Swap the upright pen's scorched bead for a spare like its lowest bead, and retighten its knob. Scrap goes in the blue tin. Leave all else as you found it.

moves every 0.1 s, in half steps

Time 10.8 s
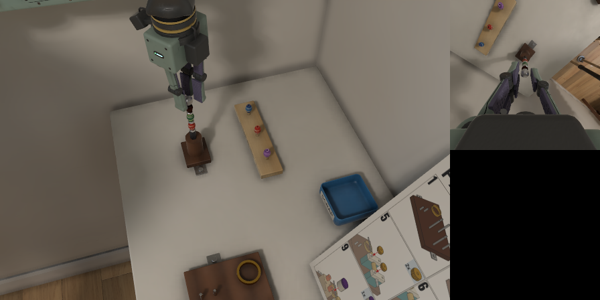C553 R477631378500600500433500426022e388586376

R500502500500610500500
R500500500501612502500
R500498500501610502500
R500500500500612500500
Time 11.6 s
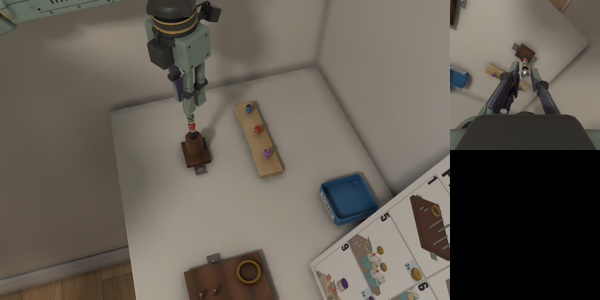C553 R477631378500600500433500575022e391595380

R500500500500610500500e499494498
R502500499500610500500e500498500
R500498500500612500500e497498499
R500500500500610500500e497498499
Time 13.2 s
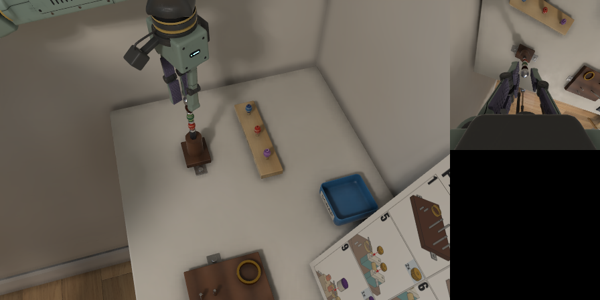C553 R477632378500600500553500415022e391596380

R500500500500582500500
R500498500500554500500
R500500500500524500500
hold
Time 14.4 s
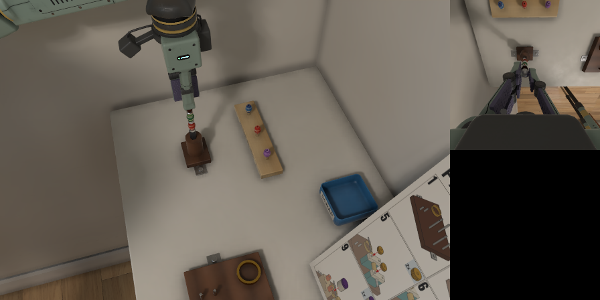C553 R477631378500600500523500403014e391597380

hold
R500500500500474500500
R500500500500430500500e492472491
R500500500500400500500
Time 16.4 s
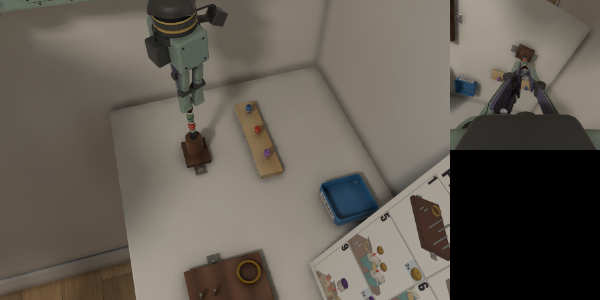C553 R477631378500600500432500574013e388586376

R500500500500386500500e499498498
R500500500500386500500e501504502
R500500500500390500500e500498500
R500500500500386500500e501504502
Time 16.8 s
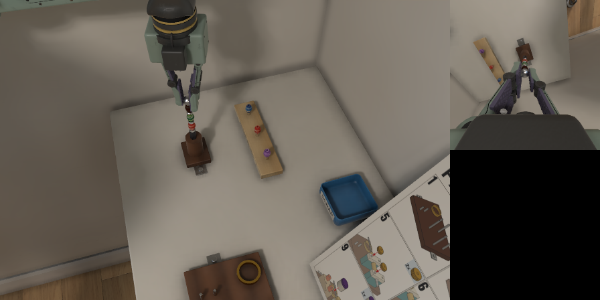C553 R477631378500600500400500499013e388586376

R500500500500388500500e499496498
R500500500500388500500e501504502
R500500500500388500500
R500500500500394500500e495478489
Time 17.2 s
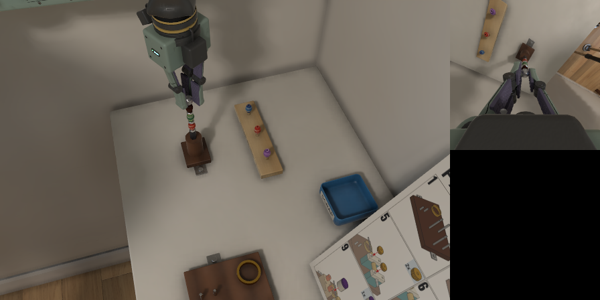C553 R477631378500600500433500425013e388585376

R500500500500410500500
R500500500500436500500e498494497
R500500500500468500500
hold
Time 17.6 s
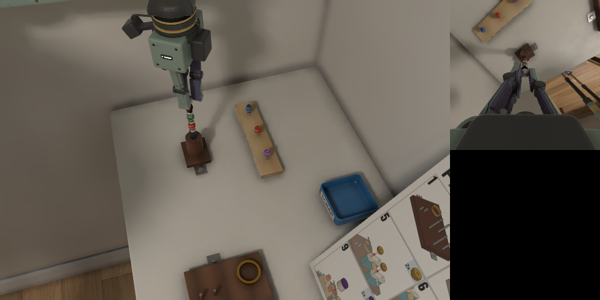C553 R477631378500600500466500406013e388583374

hold
R500500500500502500510
R500500500500500500509
hold
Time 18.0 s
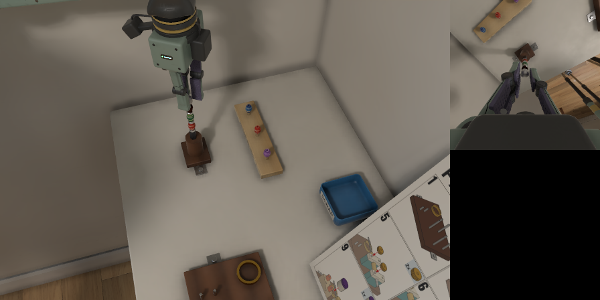C553 R477631378500600500466500406021e388583374

hold
R500500500500508500500
R500500500500548500500
R500500500500588500500
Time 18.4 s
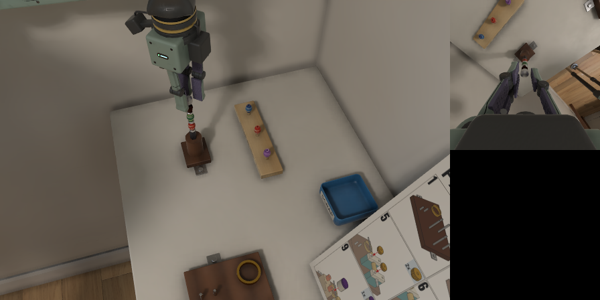C553 R477631378500600500445500416023e388584375

R501500502500608500500
R500500500500610500500e507542519
R500502500500612500500
R500502500500612500500
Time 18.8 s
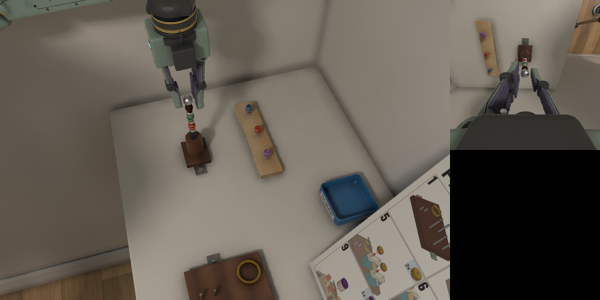C553 R477631378500600500401500483023e390593379

R500500500500612500500e506516506
R500500500500612500500e501504502
R500500500500614500500e503502501
R500500500500612500500e499496498
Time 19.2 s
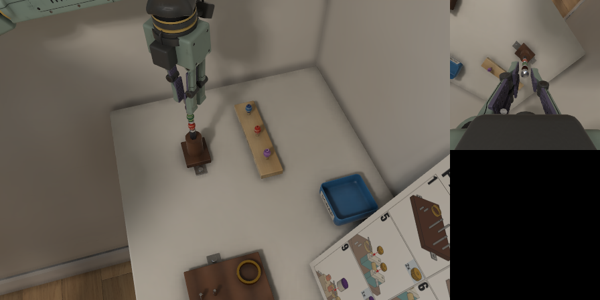C553 R477631378500600500421500562023e391595380

R500500500500610500500
R500500500500612500500e499496498
R502500499500612500500
R500498500502610499500e497496499
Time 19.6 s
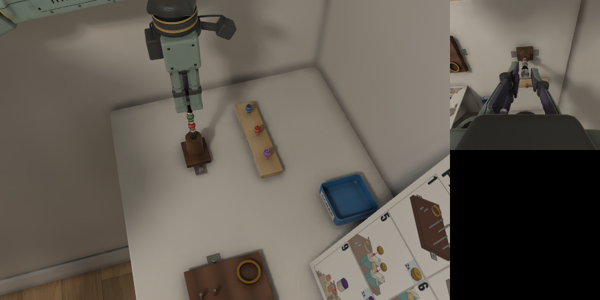C553 R477631378500600500493500600023e391595380

R500500500500612500500e497496499
R498500501500612500500e500500500
R500502500500612500500e499498498
R500500500500610500500
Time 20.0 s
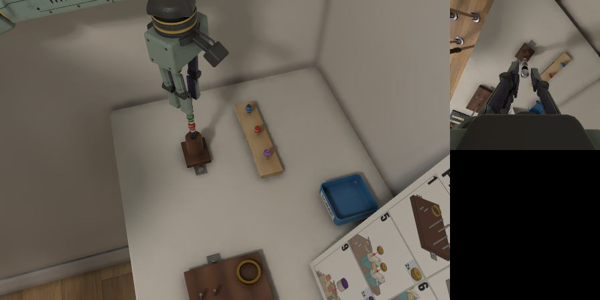C553 R477631378500600500569500572023e390595380

R500498500500610500500e499496498
R500500500500610500500e500498500
R500500500500612500500e499494498
R502502499500612500500e500500500
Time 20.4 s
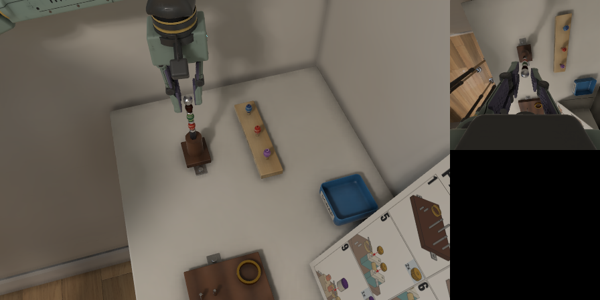C553 R477631378500600500600500498023e390595380

R500500500500612500500e501504502
R500500500500612500500e500498500
R500500500500612500500
R500500500500610500500e505514504
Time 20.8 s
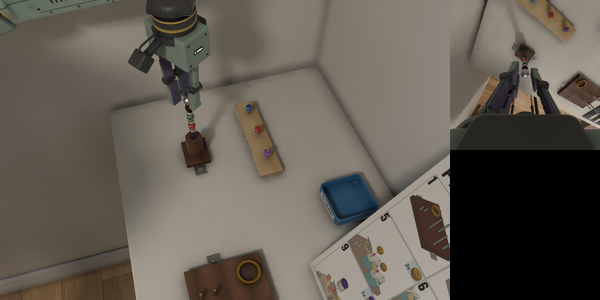C553 R477631378500600500566500425023e391595380

R500500500500598500500e499496498
R500500500500580500500
R500500500500546500500
R500502500500516500500
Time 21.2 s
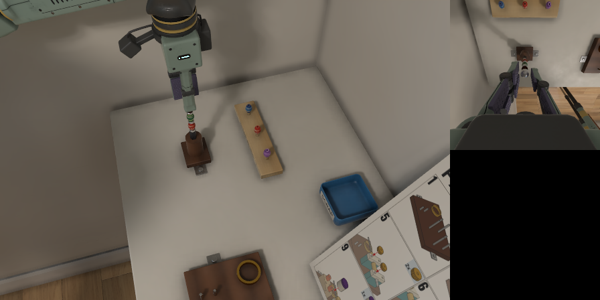C553 R478631378500600500524500403023e391596380

hold
R500498500500500500478
hold
R500500500
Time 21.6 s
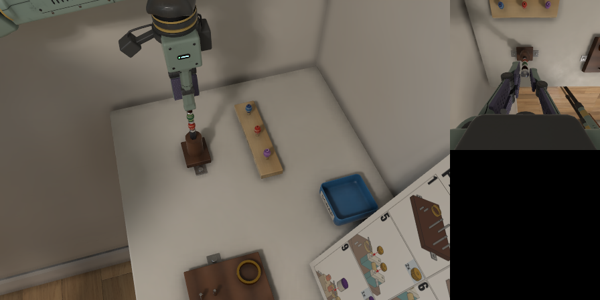C553 R478631378500600500523500403015e391596380

hold
hold
hold
hold
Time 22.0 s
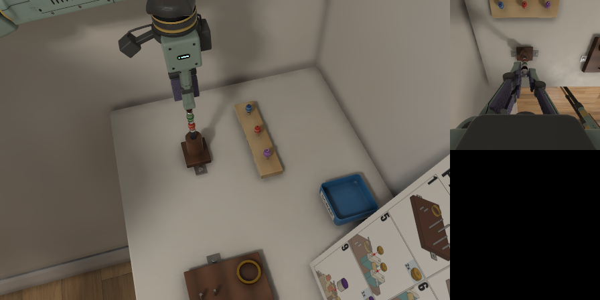C553 R477631378500600500523500403014e391596380

hold
R500500500500492500500
R500500500501454502500
R500500500501412502500e492464486
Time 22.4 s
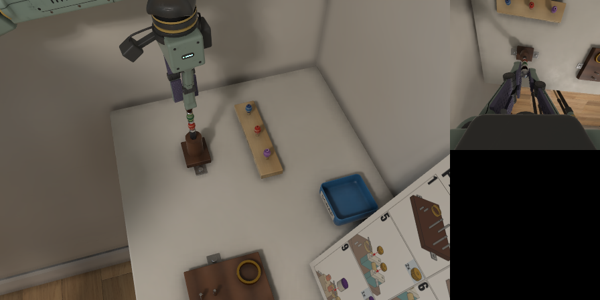C553 R478631378500600500545500411013e391595380

R500500500500392500500
R498500501500388500500
R500500500500388500500
R500500500500388500500e496480490
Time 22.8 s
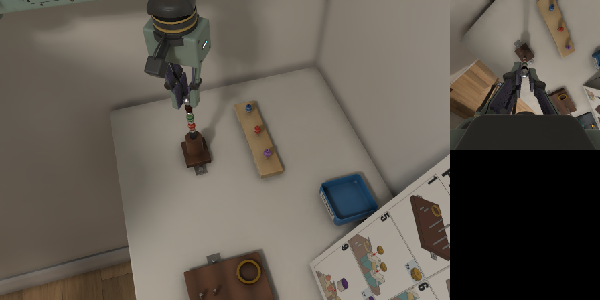C553 R477631378500600500596500473013e389587377

R500500500500388500500e500490496
R500500500500390500500e500500500
R500500500500388500500e500498500
R500500500500386500500e501502502
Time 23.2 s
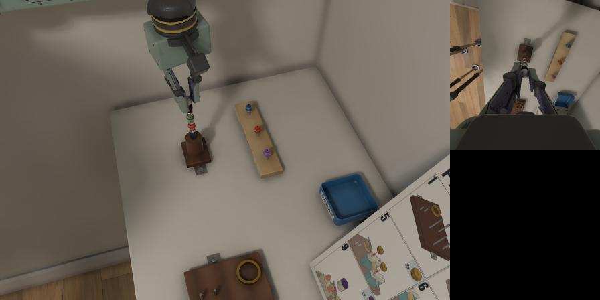C553 R477631378500600500585500553013e388586376

R500500500500388500500e500500500
R500500500500390500500e500502500
R500500500500388500500e499498498
R500500500500390500500e500500500
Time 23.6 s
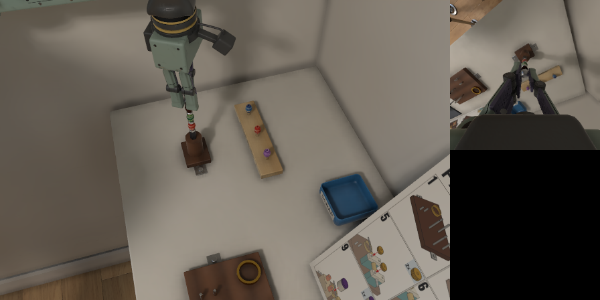C553 R477631378500600500518500598013e388586376

R500500500500388500500e500498500
R500500500500390500500e501502502
R500500500500388500500e500500500
R500500500500386500500e500502500
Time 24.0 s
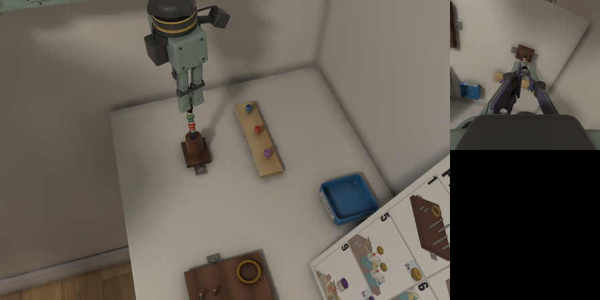C553 R477631378500600500439500580013e389586376

R500500500500390500500e499498498
R500500500500388500500e498502501
R500500500500388500500e497498499
R500500500500388500500e500500500
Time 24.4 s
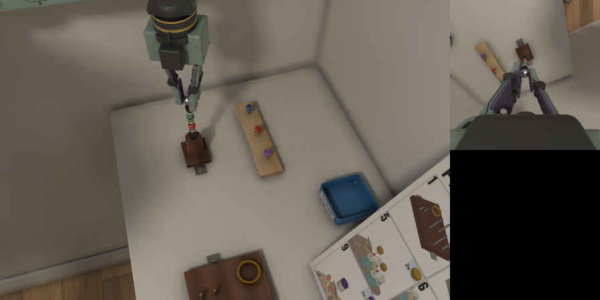C553 R477631378500600500400500509013e389586376

R500500500500390500500e500500500
R500500500500386500500e500510504
R500500500500388500500e500500500
R502500499500392500500
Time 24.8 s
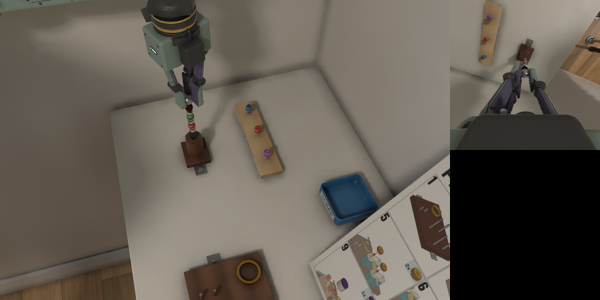C553 R477631378500600500426500432013e388586376

R500500500500402500500
R500500500500420500500e499498498
R500500500500452500500
R501500502500484500500e501510506
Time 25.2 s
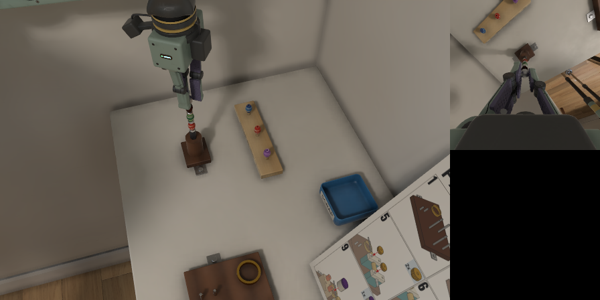C553 R477631378500600500466500406013e388584375

R500500500
hold
R500500500500500500510
R500500500500500500509
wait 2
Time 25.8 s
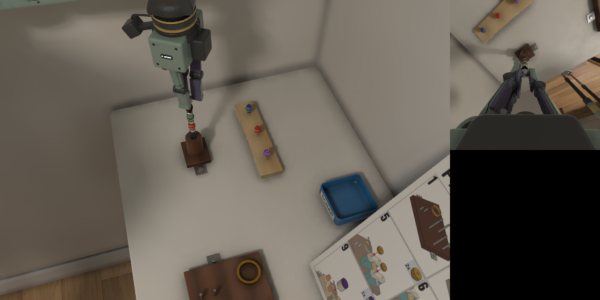C553 R477631378500600500466500406013e388585375

hold
hold
hold
hold
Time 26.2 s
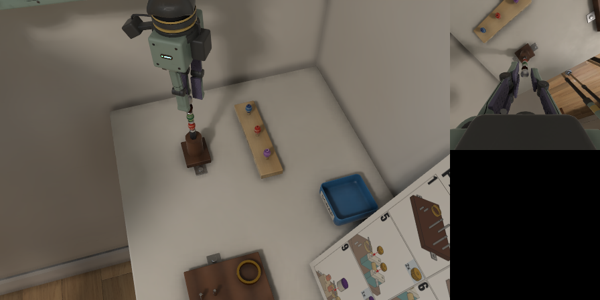C553 R477631378500600500466500406023e388585375

R500500500500508500500
R500500500500546500500
R500500500500588500500
R500500500500608500500
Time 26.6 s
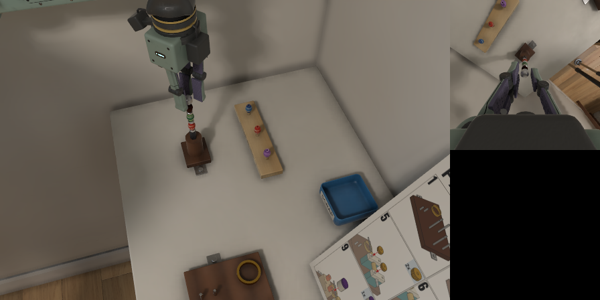C553 R477631378500600500437500422022e389588377

R500500500500610500500e510538515
R500500500500612500500
R501502502500614500500
R501500502502612499500e501504502
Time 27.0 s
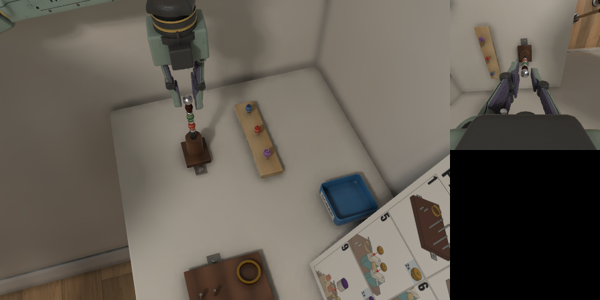C553 R477631378500600500400500493022e391595380

R500500500500612500500
R499500498500612500500e499494498
R500502500500610500500
R500500500502612499500e499496498
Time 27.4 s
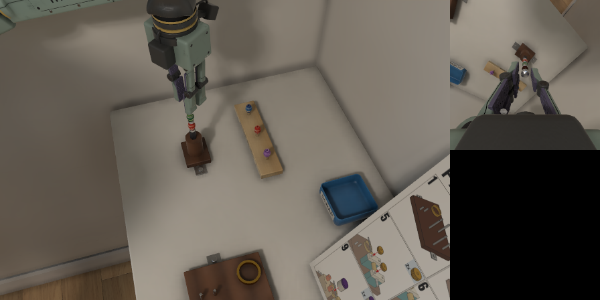C553 R477631378500600500428500570023e391595380

R500500500500612500500e499496498
R500498500500612500500e500500500
R500500500500612500500e500498500
R500500500500610500500
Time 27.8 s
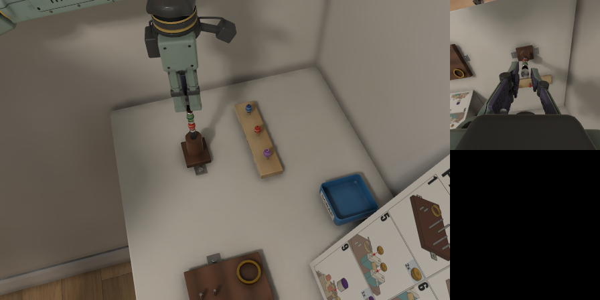C553 R477631378500600500503500600022e391595380

R500500500500612500500e499496498
R500502500500614500500
R500500500500612500500e499496498
R500500500500612500500e499494498
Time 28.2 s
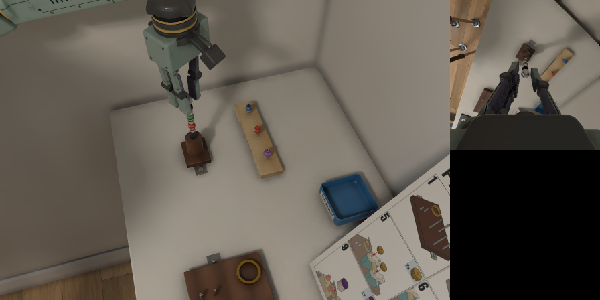C553 R477631378500600500576500565023e391595380

R500498500500612500500e500500500
R500500500500610500500e499498498
R500500500500612500500
R500500500500612500500e499496498
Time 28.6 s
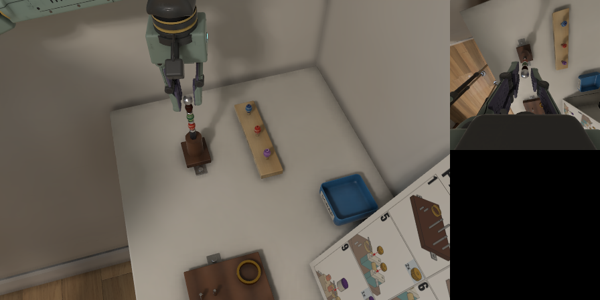C553 R477631378500600500599500488022e391595380

R500500500500614500500e500498500
R500500500500610500500e500498500
R500500500500610500500e500498500
R500500500500600500500
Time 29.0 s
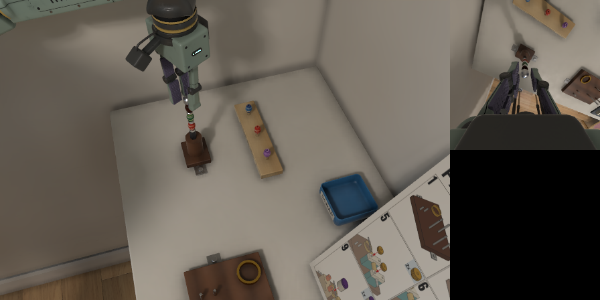C553 R477631378500600500559500419022e391595380

R500500500500582500500
R500502500500546500500
R500500500500518500500
hold
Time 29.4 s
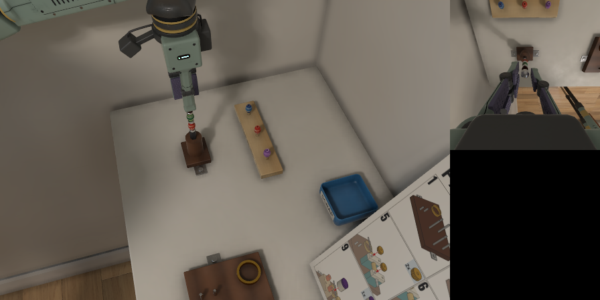C553 R477631378500600500523500403022e391598381

R500500500500500500478
hold
hold
hold
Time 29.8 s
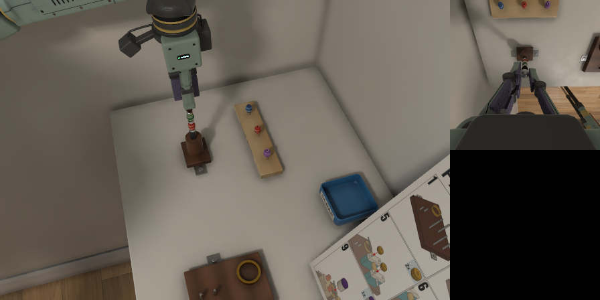C553 R477631378500600500523500403014e391598381

hold
hold
hold
hold
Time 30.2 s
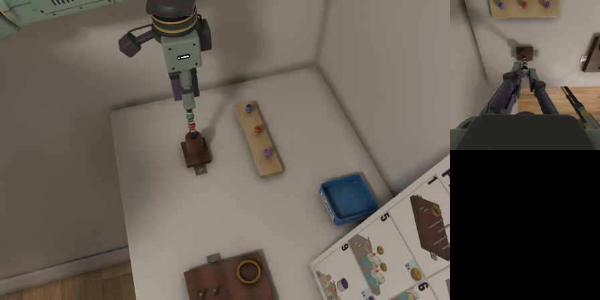C553 R477631378500600500523500403014e391598381

R500500500500492500500
R500500500500454500500
R500500500500412500500
R500500500500390500500e489462486
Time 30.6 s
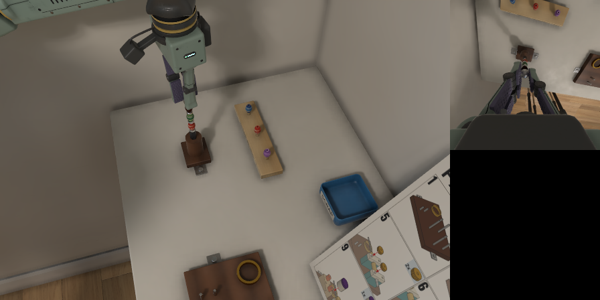C553 R477631378500600500553500415013e390595380

R500500500500388500500
R500500500500390500500
R500500500500386500500
R500500500500386500500e497484492
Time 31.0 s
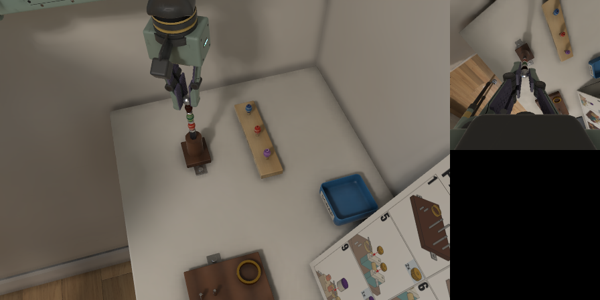C553 R477631378500600500599500484013e389587376

R500500500500390500500e500492496
R500500500500388500500e501504502
R500500500500388500500
R500500500500390500500e501502502
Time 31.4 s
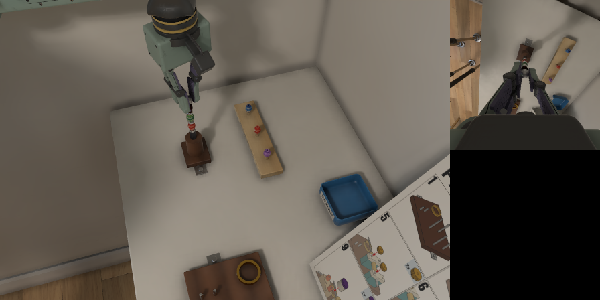C553 R477631378500600500579500561013e389586376

R500500500500388500500e498502501
R500500500500388500500e500508504
R500500500500390500500
R500500500500388500500e498504501
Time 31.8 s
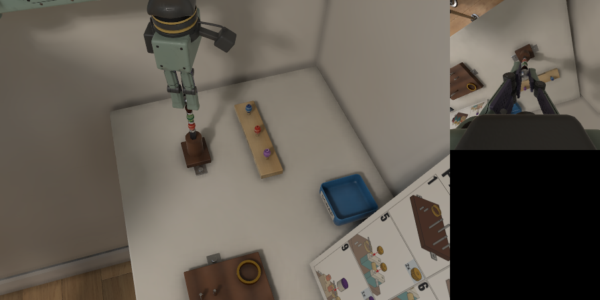C553 R477631378500600500509500600013e389586376

R500500500499386498500e497502499
R500500500500388500500e499506503
R500500500500390500500e500498500
R500500500500390500500e501504502
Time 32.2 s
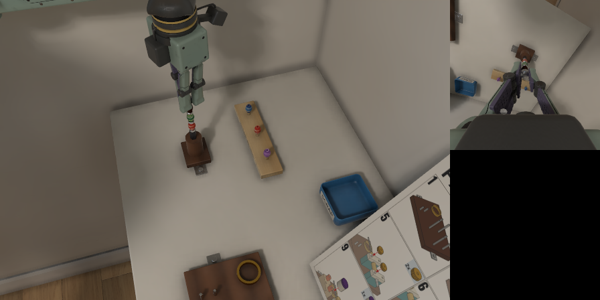C553 R477631378500600500432500573013e389586376

R500500500500388500500e499498498
R500500500500386500500e501504502
R500500500500386500500e499496498
R500500500500390500500e501502502
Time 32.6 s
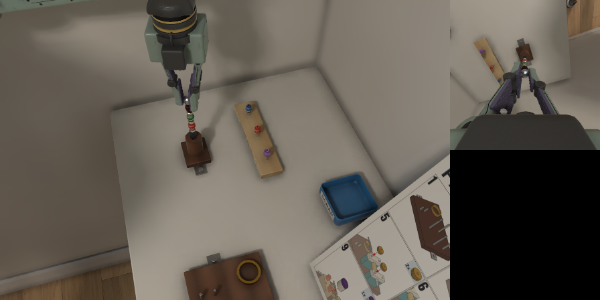C553 R477631378500600500400500499013e388586376

R500500500500388500500e499496498
R500500500500386500500e501504502
R500500500500388500500e499496498
R500500500500402500500
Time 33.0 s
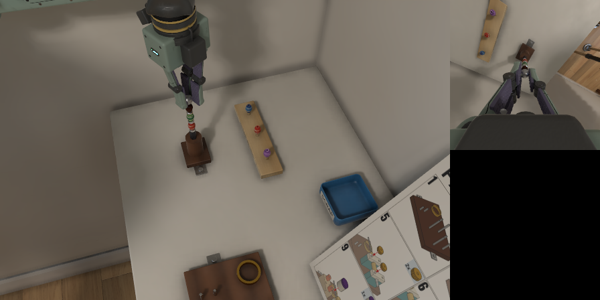C553 R477631378500600500433500426013e388586376

R500500500500420500500
R500500500500452500500
hold
hold
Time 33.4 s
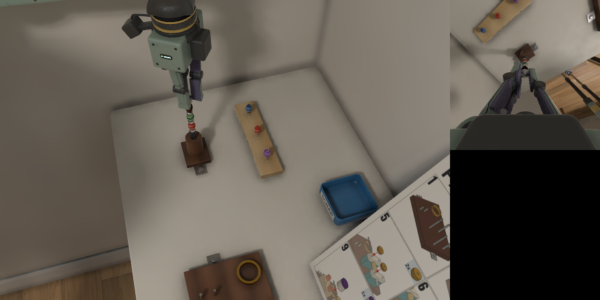C553 R477631378500600500466500406013e388582374

hold
R500500500500500500510
R500500500500500500509
hold
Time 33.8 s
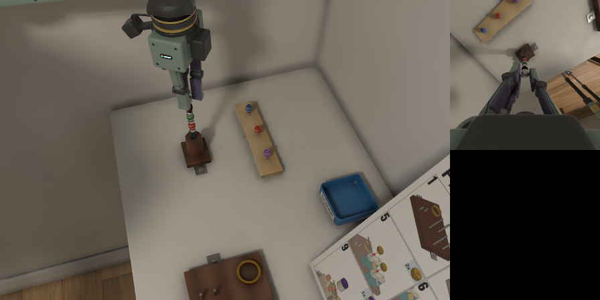C553 R477631378500600500466500406020e388582374

hold
hold
hold
R500500500500524500500
R500500500500568500500e507530515
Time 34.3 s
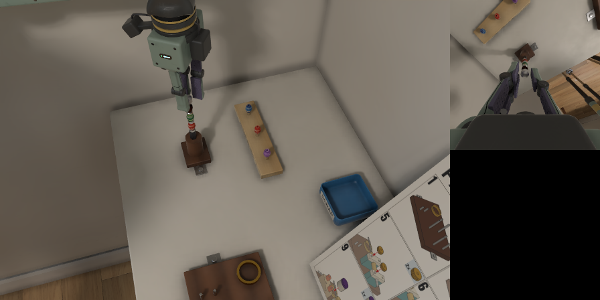C553 R477631378500600500460500408022e388583375

R500500500500602500500
R501500502500612500500
R502500499502612499500
R502500499502610499500
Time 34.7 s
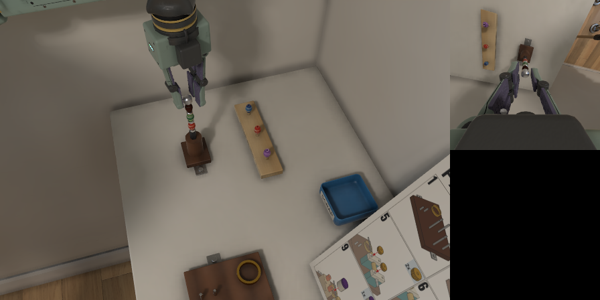C553 R478631378500600500407500463022e389591378

R500500500501614502500
R500500500501610502500e505510504
R500502500500612500500
R498500501500610500500e497498499
